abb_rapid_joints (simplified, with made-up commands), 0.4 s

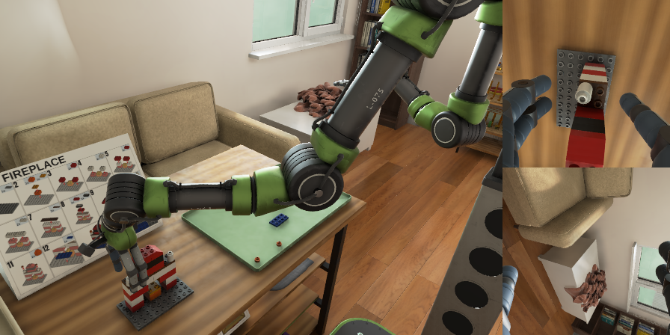R joints 25 -5 115 0 -89 -13, 538 -409 270, 83 -23 -50, 51 -4 86, 126, tips 0 -75 146, 12 74 147, -12 74 147. L joints 49 17 72 29 -67 126, 454 591 122, -8 -1 -100, 100 1 -8, 66, tips 0 42 151, 12 -41 152, -12 -41 151. Torso joints 747. Base. Camera -146 858 751, 58 -64 -50, -72 -69 4
T_ROB_R: MoveAbsJ [24.8,-5.5,115.4,-0.1,-89.5,-13.0], v10, fine, tool0;
T_ROB_R: g_MoveTo 126.1;
T_ROB_R: Set_thumb [0.0,-74.9,145.6];
T_ROB_R: Set_index [11.5,73.7,146.7];
T_ROB_R: Set_middle [-11.5,73.7,146.7];
T_ROB_L: MoveAbsJ [49.4,17.4,72.0,28.7,-67.3,125.6], v10, fine, tool0;
T_ROB_L: g_MoveTo 65.8;
T_ROB_L: Set_thumb [0.0,41.7,150.7];
T_ROB_L: Set_index [11.5,-41.4,151.6];
T_ROB_L: Set_middle [-11.5,-40.9,151.5];
Set_torso [747.0];
Set_base [0.0,0.0,0.0];

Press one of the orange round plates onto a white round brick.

T_ROB_R: Set_thumb [0.0,-74.8,145.6];
T_ROB_R: Set_index [11.5,73.6,146.8];
T_ROB_R: Set_middle [-11.5,73.6,146.8];
T_ROB_L: g_MoveTo 126.1;
T_ROB_L: Set_thumb [0.0,74.9,145.8];
T_ROB_L: Set_index [11.5,-73.6,146.8];
T_ROB_L: Set_middle [-11.5,-74.2,146.7];
Set_base [0.1,-0.1,0.0];
